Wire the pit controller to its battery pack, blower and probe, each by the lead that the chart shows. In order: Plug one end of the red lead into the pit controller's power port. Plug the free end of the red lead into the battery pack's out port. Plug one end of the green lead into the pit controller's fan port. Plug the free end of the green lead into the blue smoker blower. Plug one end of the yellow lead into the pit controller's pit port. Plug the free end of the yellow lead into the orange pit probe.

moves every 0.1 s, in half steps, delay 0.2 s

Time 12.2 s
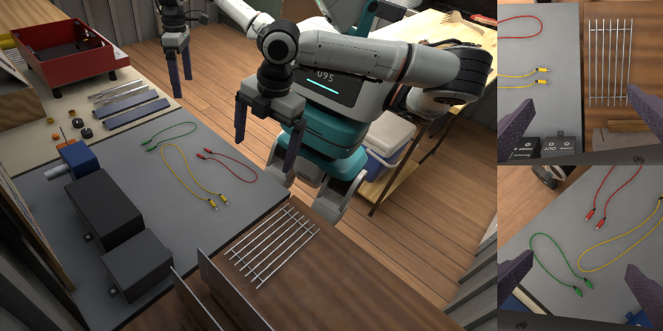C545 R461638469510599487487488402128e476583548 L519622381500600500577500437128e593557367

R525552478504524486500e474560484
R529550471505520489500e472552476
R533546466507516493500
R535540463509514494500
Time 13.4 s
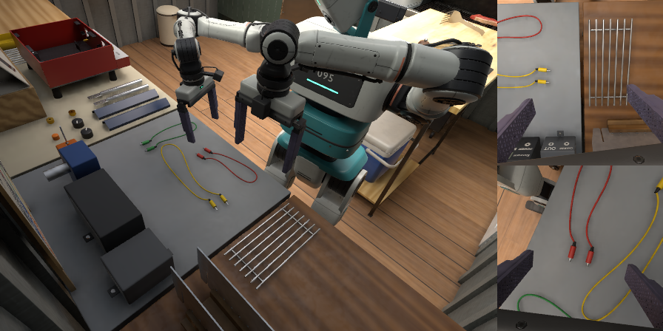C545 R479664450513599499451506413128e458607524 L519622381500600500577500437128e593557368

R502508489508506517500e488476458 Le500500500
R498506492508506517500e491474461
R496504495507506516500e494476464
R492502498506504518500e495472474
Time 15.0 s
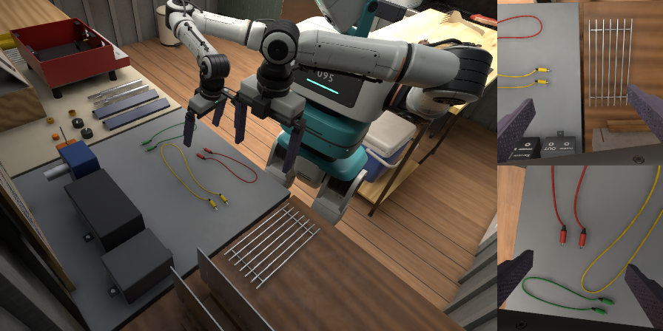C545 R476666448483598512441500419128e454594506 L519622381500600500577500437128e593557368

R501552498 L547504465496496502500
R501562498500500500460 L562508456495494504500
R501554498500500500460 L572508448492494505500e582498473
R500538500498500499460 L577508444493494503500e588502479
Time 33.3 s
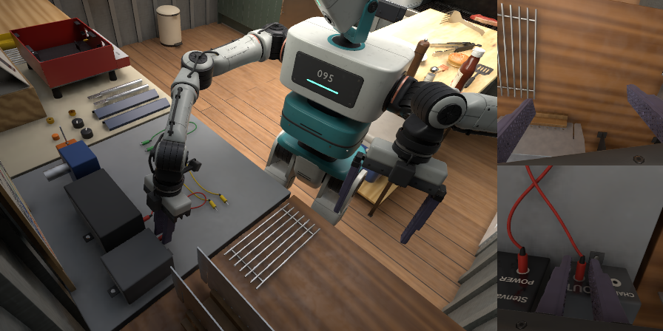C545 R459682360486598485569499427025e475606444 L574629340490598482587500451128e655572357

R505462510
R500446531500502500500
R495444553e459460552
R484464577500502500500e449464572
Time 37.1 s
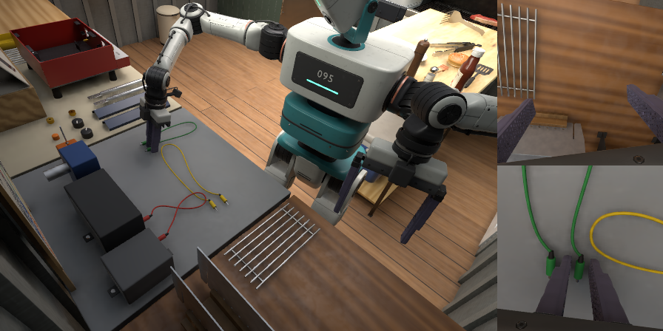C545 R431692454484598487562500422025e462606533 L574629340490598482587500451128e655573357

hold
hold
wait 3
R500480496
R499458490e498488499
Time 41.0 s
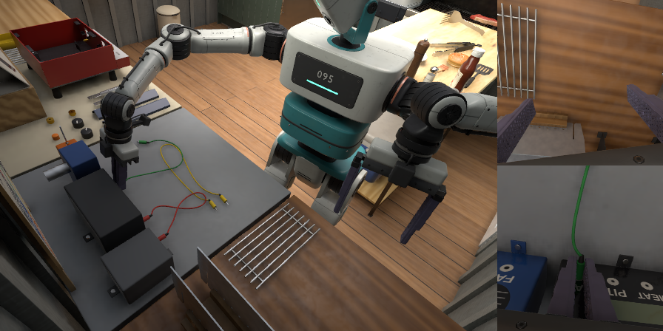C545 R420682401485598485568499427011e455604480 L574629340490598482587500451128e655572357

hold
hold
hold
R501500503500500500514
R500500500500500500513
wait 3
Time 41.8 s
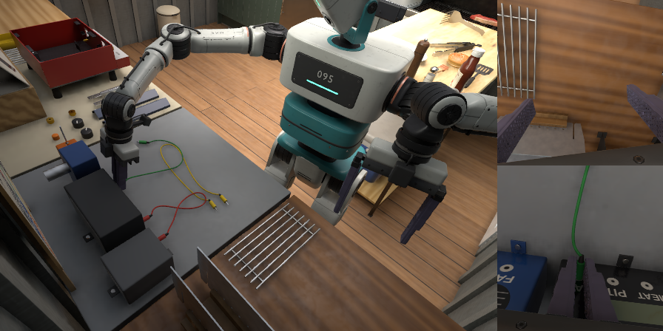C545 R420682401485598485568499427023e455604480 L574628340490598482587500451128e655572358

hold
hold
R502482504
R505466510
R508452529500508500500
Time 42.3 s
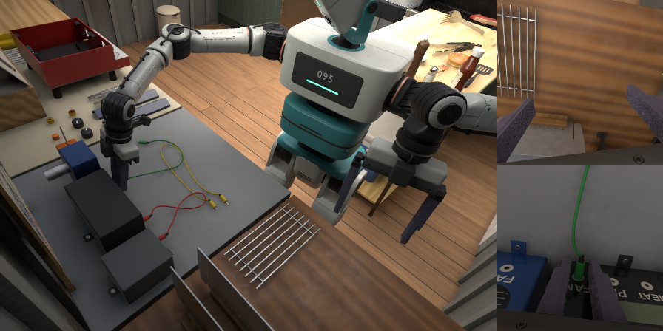C545 R420681401485598485568499427024e455603481 L574629340490598482587500451128e655572358

R509448550500516500500e493466550
R506466574501524498500
R505490592501532498500
R502506600501536498500
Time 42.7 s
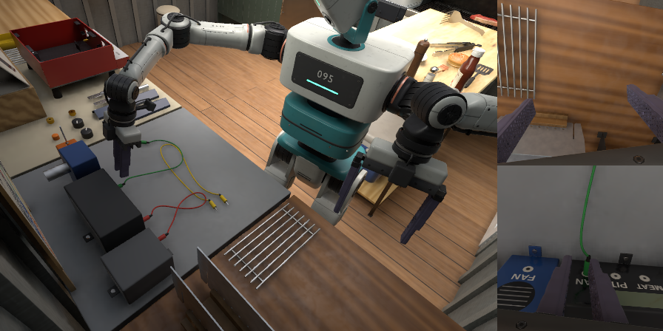C545 R422671411483598487560499420024e454597492 L574628340490598482587500451128e655572357

R502512600501538498500
R502512600501538498500
R502512600500536500500
R501516597503534499500
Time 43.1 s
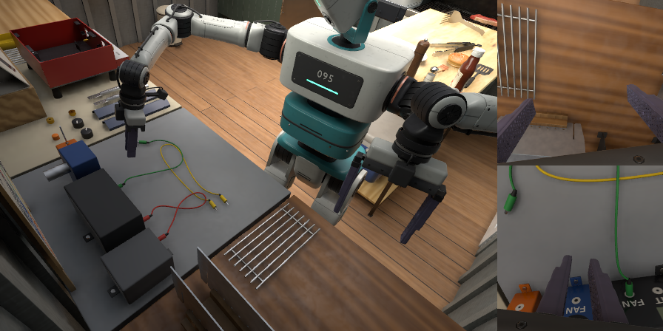C545 R422673431481598491538499408024e454598507 L574629340490598482587500451128e655572357

R503522591501534498500
R504528582501530498500
R503528572501526498500
R501526552503520499500
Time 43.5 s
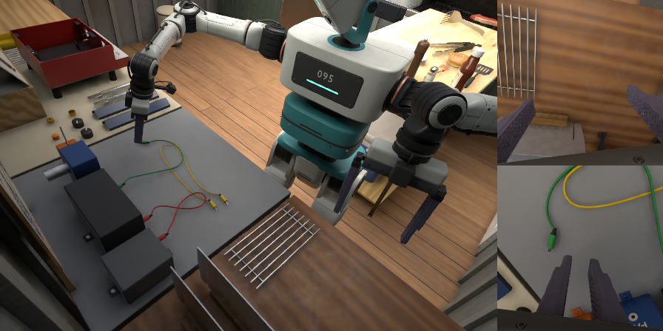C545 R423677451479598496513499401024e458601524 L574629340490598482587500451128e655572357

R500520535502512501500
R500510516500506500500
hold
R500500500
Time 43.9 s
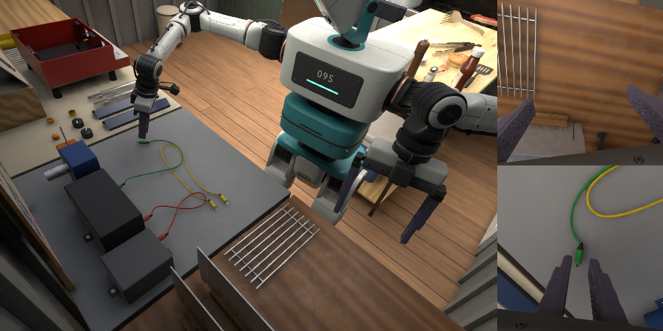C545 R423682462479598500499499400024e461604532 L574629340490598482587500451128e655572357

hold
R500502500
R498516499
R498530499
R498534499e496498491
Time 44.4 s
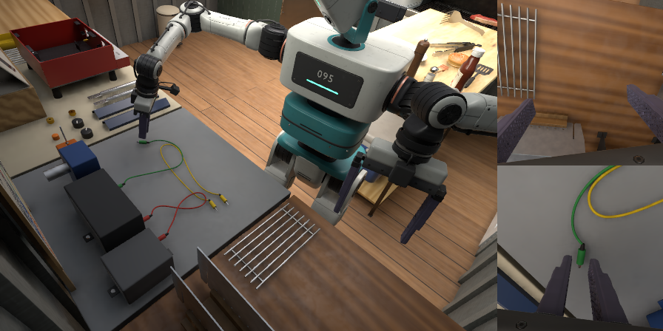C545 R423682462479598500499499400024e461604532 L574628340490598482587500451128e655572357

R498532499e495498492
R500528500e496502495
R500522500e497504498
R500512500e498502499
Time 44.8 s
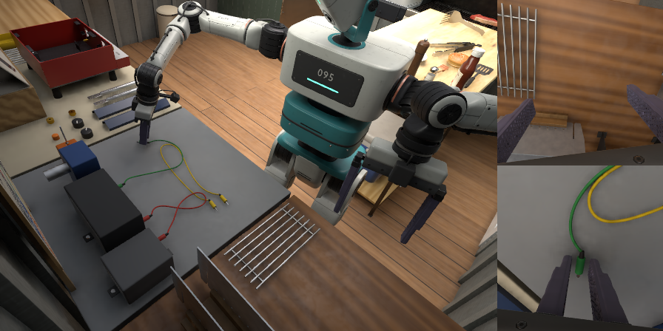C545 R423690462480598500499500400024e461604531 L574629340490598482587500451128e655572357

Re497500501
hold
hold
R500500500500500500476
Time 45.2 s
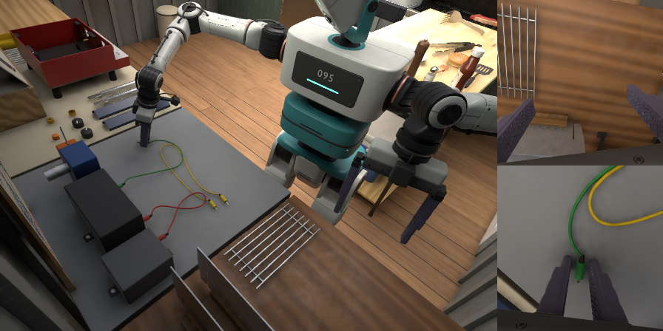C545 R423692462479598500499500400024e460604530 L574629340490598482587500451128e655572357

hold
hold
hold
hold
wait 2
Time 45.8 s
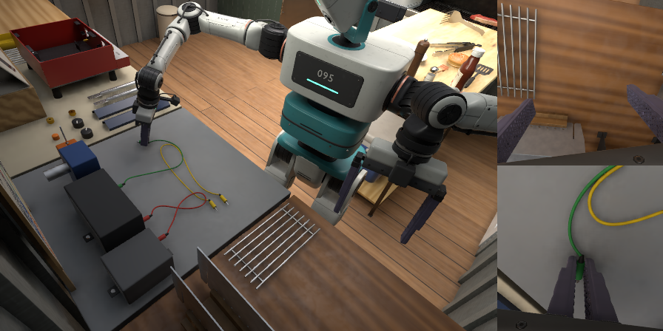C545 R423692462479598500499500400011e460604530 L574628340490598482587500451128e655572357

hold
R499484497500498500500
R498466492500494500500
R495448485500490500500
R492436474500482500500
R484442453500468500500
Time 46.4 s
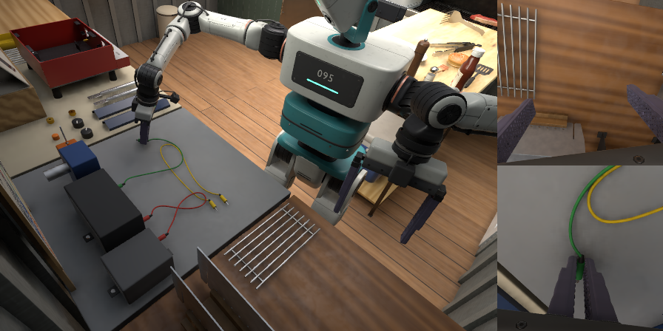C545 R422688461479598499501499400011e460604530 L574628340490598482587500451128e655572357

R479458431500454500500
R474478416502444501500
R474494409500440500500e478486425
R471508414499446502500
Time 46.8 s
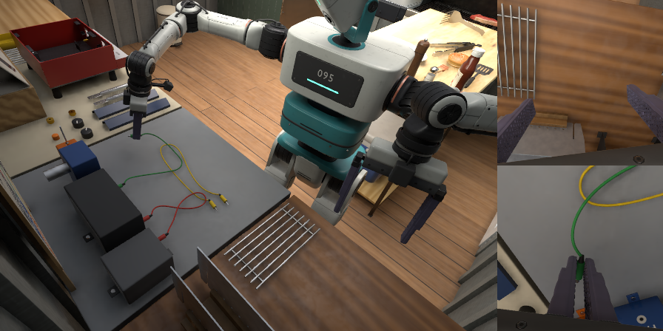C545 R419677451480598494525499403011e458602525 L574628340490598482587500451128e655572357

R467514424499454502500
R466522437499468502500
R466524449499482502500
R473522464499490502500
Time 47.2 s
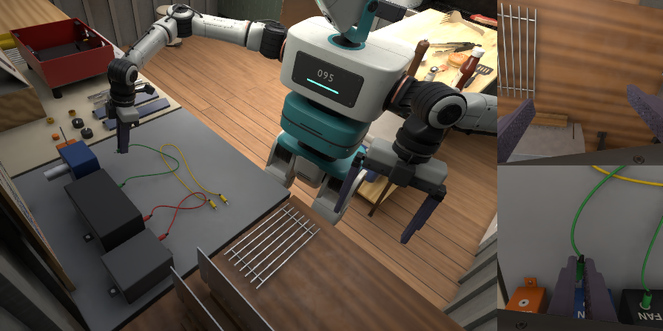C545 R412678431485598487564500423011e453601505 L574628340490598481587500451128e655572357

R480518479
R487510490
hold
hold
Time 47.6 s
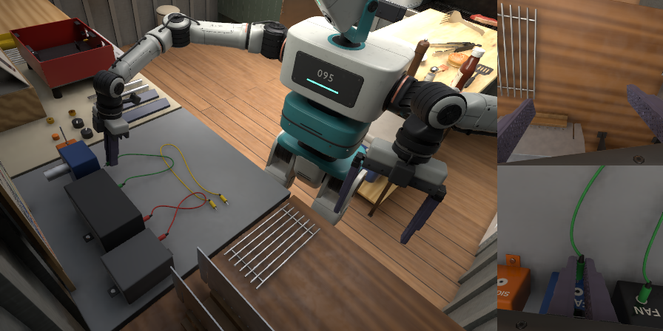C545 R407682424485598486569500427011e453603498 L574629340490598482587500451128e655572357

hold
R497498493
R494498487
R492500483
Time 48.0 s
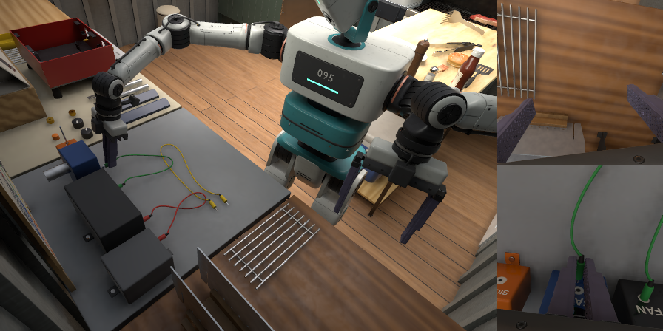C545 R406682424485598486568500427011e453603497 L574628340490598482587500451128e655572357

R488500485
R487500487
R486500489
R485498486
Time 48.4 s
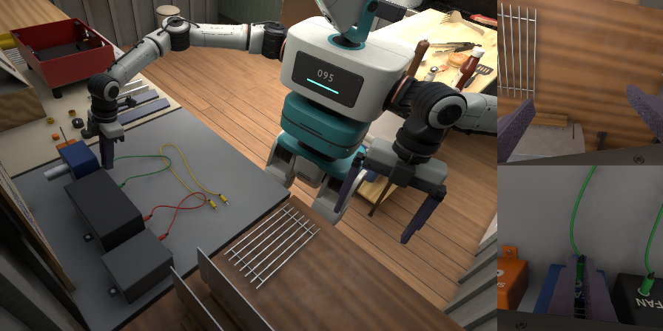C545 R404682420485598486569500427011e453604492 L574629340490598482587500451128e655572357

R482500484
R483500485
hold
hold
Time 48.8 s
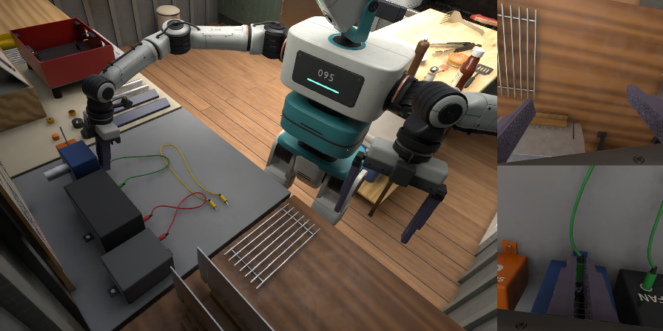C545 R402682419487598487569500427011e454604488 L574628340490598481587500451128e655572357

R497500498e498490511 Le502500501
R502500501
R503500502
R503498502
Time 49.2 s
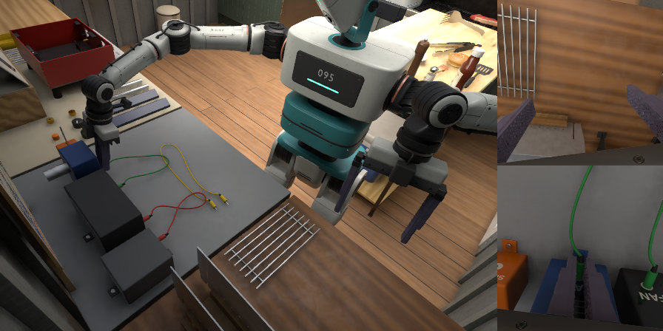C545 R402682419486598486569500427011e453604489 L574628340490598482587500451128e655572357

hold
hold
R502498501500500500514
R500498500
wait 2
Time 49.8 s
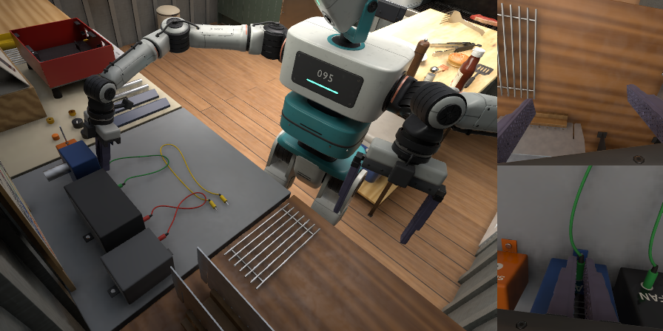C545 R402682419484598485568500427011e453603490 L574629340490598482587500451128e655572358

hold
hold
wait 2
R505482503
R513462506500496500500
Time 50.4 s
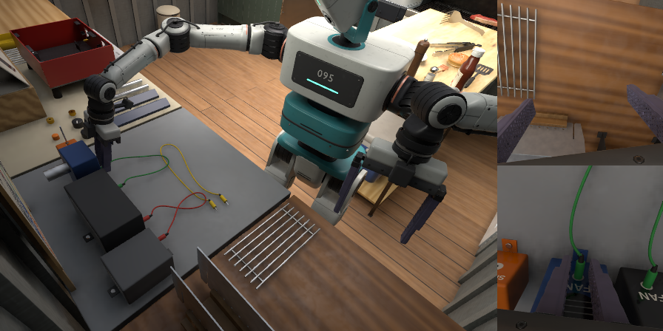C545 R402682419485598486568500427025e453603491 L574629340490598482587500451128e655572358

R537446504500486500500
R565448498501476498500
R587468488501464498500
R602492478500454500500e500494526
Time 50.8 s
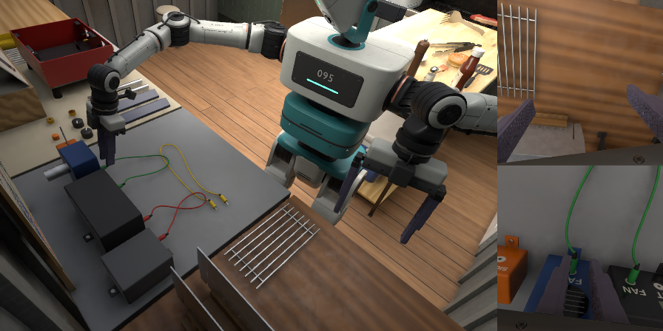C545 R411672419486598484575500434025e453599497 L574628340490598482587500451128e655572358

R609506475500450500500e501494517
R611508476499450497500e501496510
R611508476499450497500
R611508476501450498500
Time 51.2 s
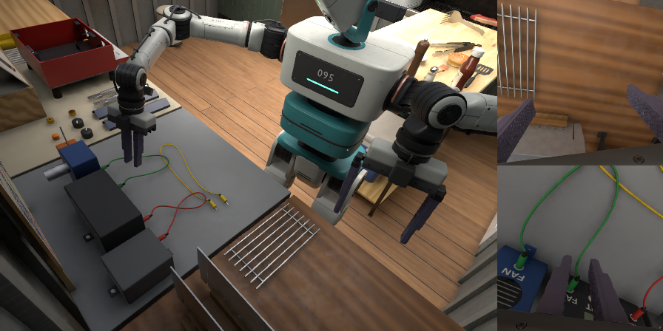C545 R434672414492598480594500465025e453598501 L574629340490598482587500451128e655572357

R611510476501450498500
R610508478501450498500
R610508478501450498500e501494468
R610508478501450498500
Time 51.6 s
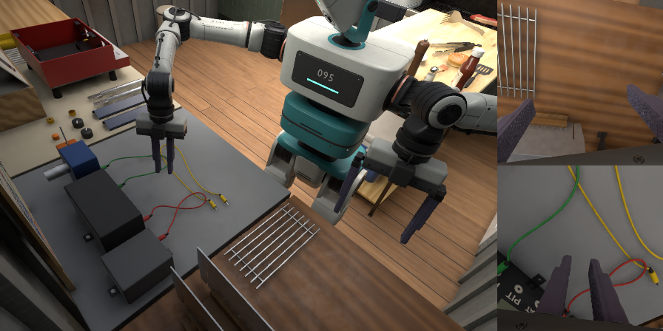C545 R458673409500598479600500503025e453599498 L574629340490598482587500451128e655572357

R607510479498452499500
R604514479498454499500
R593520482500456500500
R582528485501462498500
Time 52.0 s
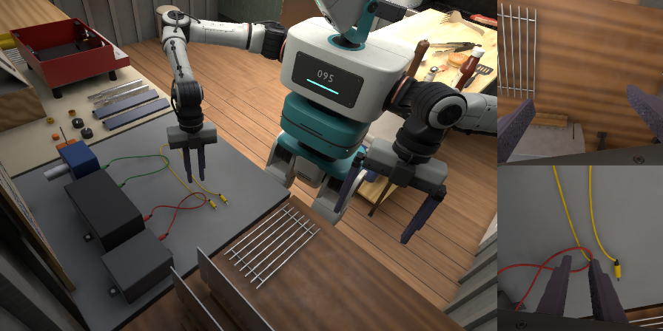C545 R479675405507598480594501535025e454598491 L574629340490598482587500451128e655572358

R561526488499472497500e508508460
R540522492498482499500
R519512495500492500500
hold
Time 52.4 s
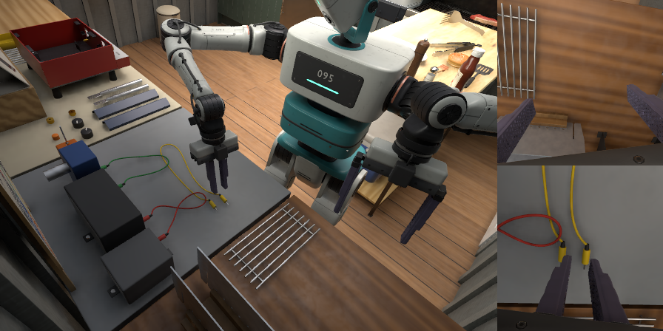C545 R495681402512598483582500558025e455600481 L574628340490598482587500451128e655572358

hold
hold
hold
R500514500
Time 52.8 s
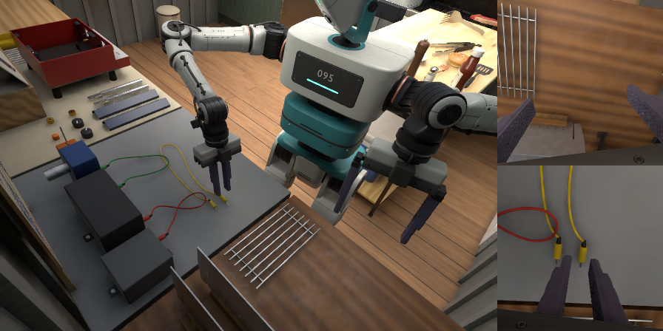C545 R496682401512598483580500560025e455601479 L574629340490598482587500451128e655572358

R501530503500498500500
R501536503
R500534500
R500528500
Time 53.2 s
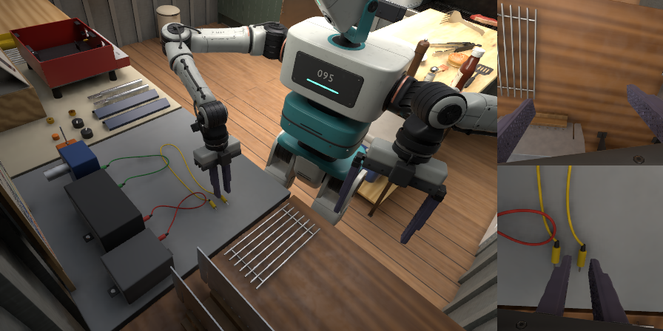C545 R496686402513598484580500560025e455602478 L574629340490598482587500451128e655572358

R500522500
R500512500
hold
hold
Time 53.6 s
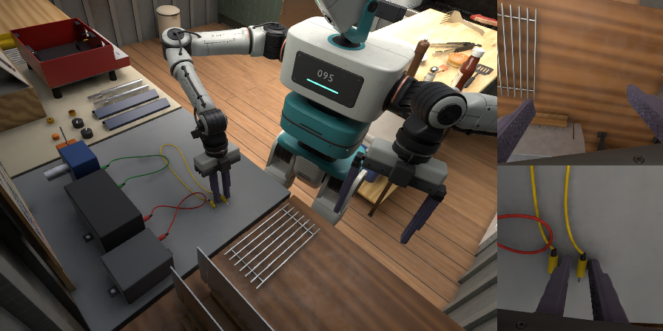C545 R496692402513598484580500560025e456606478 L574629340490598482587500451128e655572358

R500500500498500499475
hold
hold
hold
hold
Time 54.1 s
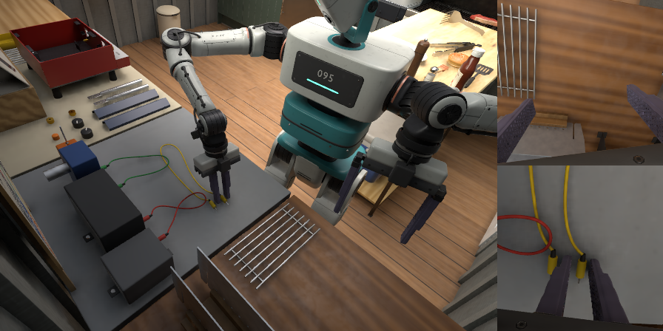C545 R496692402513598483580500560013e455606478 L574628340490598482587500451128e655572358

hold
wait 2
R497480501500502500500
R491456499500506500500
R477438500502516501500e497464512
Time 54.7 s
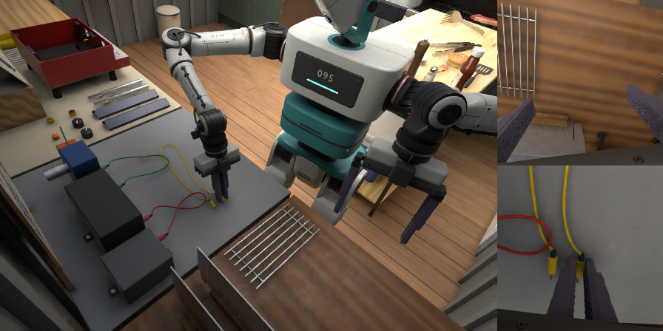C545 R496691402513598483580500560011e455606478 L574629340490598482587500451128e655572358

R460430501502530501500e495460523 Le500500500
R433444499500550500500e496472530
R407468499501568498500e495486535
R390486500500578500500e495492535
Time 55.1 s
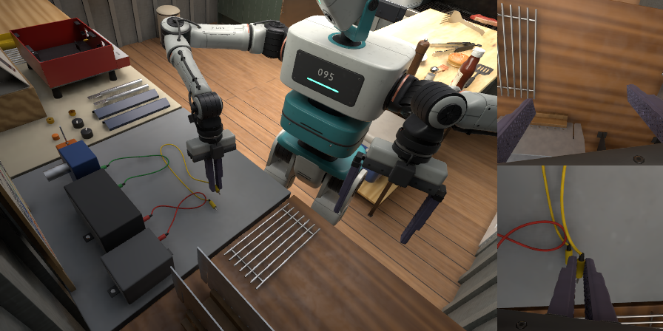C545 R487677402508598480592500539011e454599484 L574629340490598482587500451128e655572357

R386498503500582500500e497498524
R385500500500582500500e499496513
R385502500502582501500
R390506500501578503500
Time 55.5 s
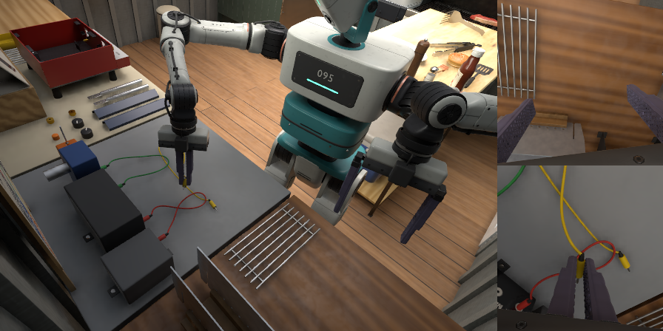C545 R462675402497598479598499479011e454597489 L574628340490598482587500451128e655572358

R395510495499570502500
R411518485499552502500
R429524478501534503500
R450526474501518503500
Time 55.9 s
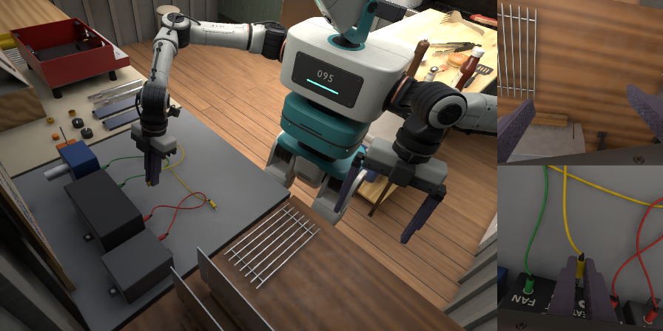C545 R439677401487598484574499433011e454599485 L574628340490598481587500451128e655572358

R470522477
R485512486
R496504495
R501500498498500499500
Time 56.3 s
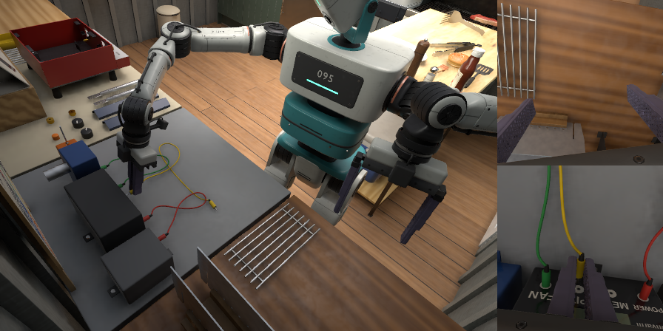C545 R432682396485598486568500427011e455602478 L574629340490598482587500451128e655572358

Re500494500
R500500500500500500500
hold
hold
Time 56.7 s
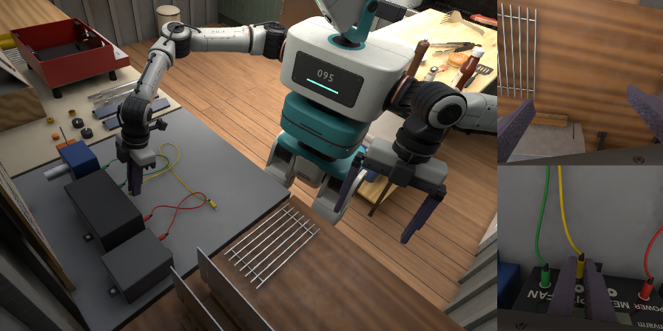C545 R432682396485598485568499427011e455601478 L574628340490598482587500451128e655571357

R497502493
R494502487
R492502483
R488500485
